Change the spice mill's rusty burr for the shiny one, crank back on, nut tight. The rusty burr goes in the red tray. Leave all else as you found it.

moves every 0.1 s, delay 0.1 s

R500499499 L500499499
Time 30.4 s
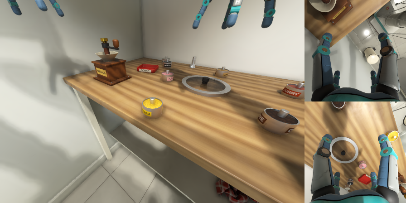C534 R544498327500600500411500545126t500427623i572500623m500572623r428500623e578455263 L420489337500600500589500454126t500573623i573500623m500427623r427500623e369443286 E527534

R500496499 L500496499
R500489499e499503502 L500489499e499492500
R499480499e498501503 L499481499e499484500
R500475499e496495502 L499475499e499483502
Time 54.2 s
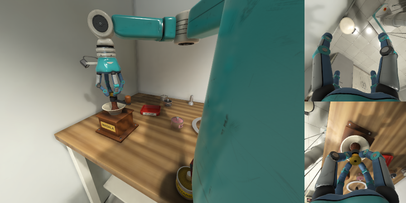C523 R460533346500600500575500567027t500480623i521500623m500521623r480500623e531477360 L384494156500600500552500585126t500573623i573500623m500427623r427500623e430451101 E441522

R500499500500477500500t500500499i499500500m500501500r504500501
R501499500500456500500t500504498i496500498m500495498r504500498
R501499500500446500500t500510496i488500494m500487494r513500494
R501499500500444500500t500512495i484500492m500483492r516500491e499497500
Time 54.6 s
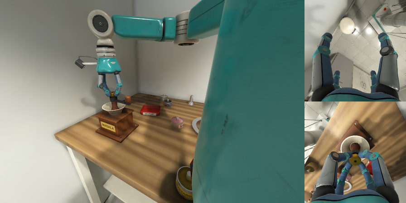C523 R460533346500600500530500595024t500482623i519500623m500519623r481500623e531478360 L384494156500600500552500585126t500573623i573500623m500427623r427500623e430451101 E441522

R501498500500443500500
R501498500500444500500
R500498500501444500500t500511494m500484492
R500498500501444499500t500512494i484500492r515500492
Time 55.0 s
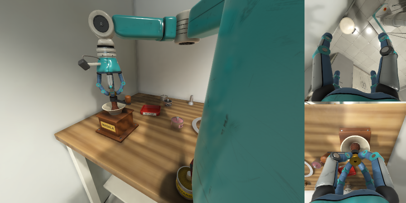C523 R460533346500600500449500586023t500482623i518500622m500519623r482500622e532477360 L384494156500600500552500585126t500573623i573500623m500427623r427500623e430451101 E441522

R500498500500444499500t500513494i483500491m500483491r517500491
R500498500500444500500t500513493i482500490m500481490r518500490
R500498500500444500500t500514493i481500490m500480489r519500489e500498500
R500498500501444500500t500515492i480500489m500479488r521500488
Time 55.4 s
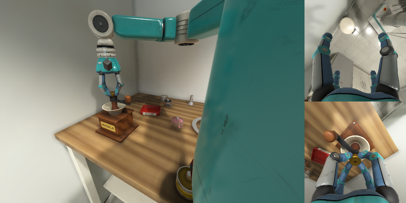C523 R460533346500600500401500511022t500482623i518500622m500518622r482500622e531478360 L384494156500600500552500585126t500573623i573500623m500427623r427500623e430452101 E441522

R500498500501443500500
R500498500500444500500m500479489
R500498500500444500500
R500497499500443500500
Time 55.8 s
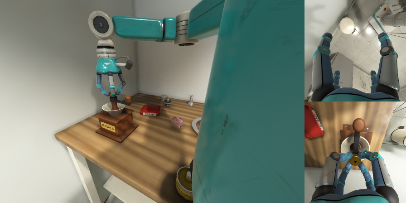C523 R460533346500600500425500434022t500482623i518500622m500518622r482500622e532478360 L384494156500600500552500585126t500573623i573500623m500427623r427500623e430451101 E441522

R500497499501443500500e499497500
R500498499501444500500
R500497499500444500500
R500497499500443499500
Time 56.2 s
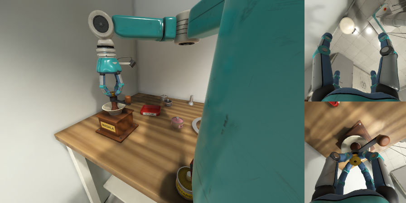C523 R460533346500600500499500400022t500482623i518500622m500518622r482500622e532477360 L384494156500600500552500585126t500573623i573500623m500427623r427500623e430451101 E441522

R500498499500443500500
R500498499500444500500
R500497499501444500500e499498500 L501499499
R500497499501443500500
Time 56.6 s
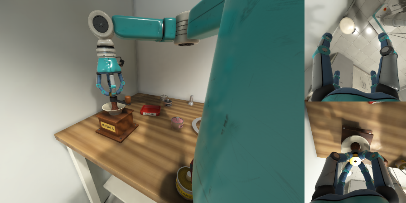C523 R460533346500600500566500424022t500483623i518500622m500518622r482500622e531477360 L384494156500600500552500585126t500573623i573500623m500427623r427500623e430451101 E441522

R501497499500443500500
R501497499500447500500
R501498499500467500500
hold
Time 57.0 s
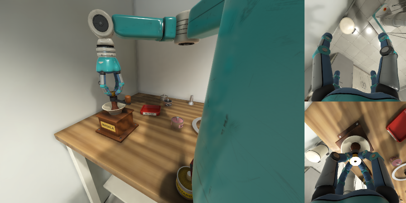C523 R460533346500600500599500485022t500483623i518500622m500518622r482500622e532477360 L384494156500600500552500585126t500573623i573500623m500427623r427500623e430451101 E441522

R501498499500498500500
hold
hold
hold
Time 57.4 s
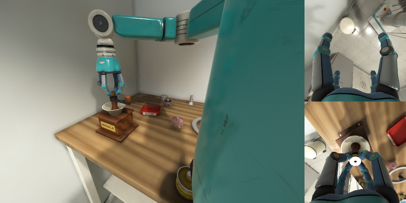C523 R460533346500600500599500486022t500483623i518500622m500518622r482500622e532477360 L384494156500600500552500585126t500573623i573500623m500427623r427500623e430451101 E441522

hold
Rt500508497i489500496m500489495r511500495
R501497499500501500500t500501500i499500500m500499500r501500500
Rt500498500i501500500m500501500r499500500
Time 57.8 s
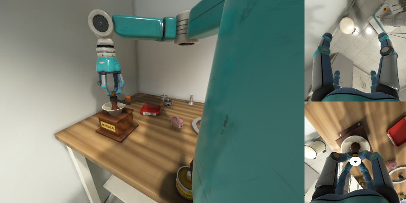C523 R460532346500600500599500486024t500482623i519500623m500519623r481500623e532477360 L384494156500600500552500585126t500573623i573500623m500427623r427500623e430451101 E441522

R501498499500503500500t500497500i502500500m500503500r497500500
R501499500500522500500i502500499
R501499500500544500500e499497500
R500499500500554500500
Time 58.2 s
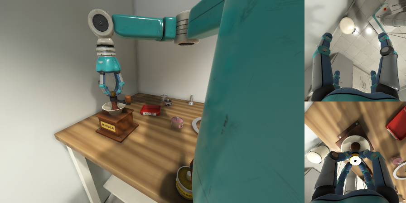C523 R460532346500600500589500455029t500479623i521500622m500522623r479500623e531477360 L384494156500600500552500585126t500573623i573500623m500427623r427500623e430451101 E441522

R500498500500556501500i501500500
R501499499500556501500t500499499m500501500r499500500
R501499499500556501500t500498500i501500501
R500499500500556500500i502500501m500501500r498500500
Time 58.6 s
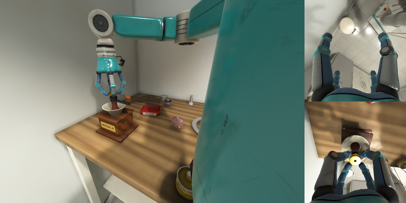C523 R460532346500600500527501404031t500478623i522500622m500522623r478500623e532477360 L384494156500600500552500585126t500573623i573500623m500427623r427500623e430451101 E441522

R500499500499557500500m500501500e499498500
R501499500499557500500
R501498500500556501500
R501498499500556501500
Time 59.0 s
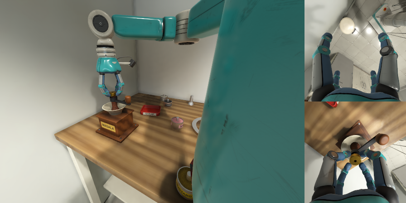C523 R460533346500600500438500421033t500477623i523500623m500523623r477500623e531477360 L384494156500600500552500585126t500573623i573500623m500427623r427500623e430451101 E441522

R500498499500557500500
R500499500500556500500e498498500
R501499500500556500500
R501498500500557501500
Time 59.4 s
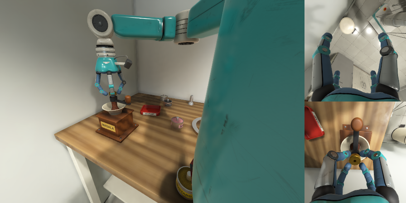C523 R460532346500600500400500493033t500477623i523500623m500523623r477500623e531476360 L384494156500600500552500585126t500573623i573500623m500427623r427500623e430451101 E441522

R501499500500556501500
R501499500499556501500
R500499499499557501500
R500499499500556500500e499498500
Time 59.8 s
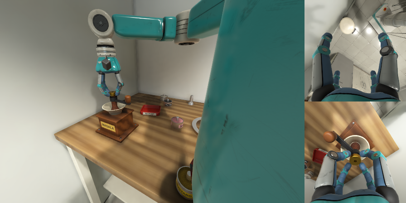C523 R460532346500600500428500569033t500477623i523500623m500523623r477500623e532477360 L384494156500600500552500585126t500573623i573500623m500427623r427500623e430451101 E441522

R501499500500555500500
R501498500500556501500
R501499500500557501500
R500498500500556500500
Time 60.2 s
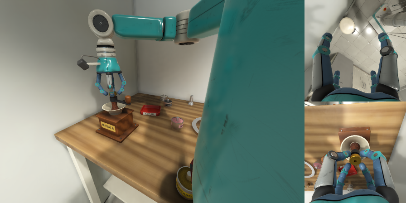C523 R460532346500600500503500600033t500477623i523500623m500523623r477500623e532477360 L384494156500600500552500585126t500573623i573500623m500427623r427500623e430451101 E441522

R500498499499556500500e499499500
R501499499500556501500
R501499500500553501500
R501499500500533500500
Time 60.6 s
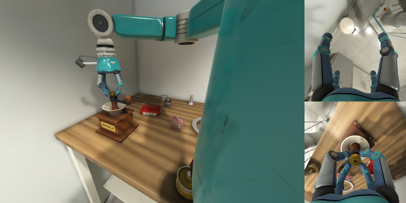C523 R460532346500600500567500574033t500477623i523500623m500523623r477500623e532477360 L384494156500600500552500585126t500573623i573500623m500427623r427500623e430451101 E441522

R500499500500512500500
R500499499500502500500
hold
Rt500504500i496500500m500497500r503500500
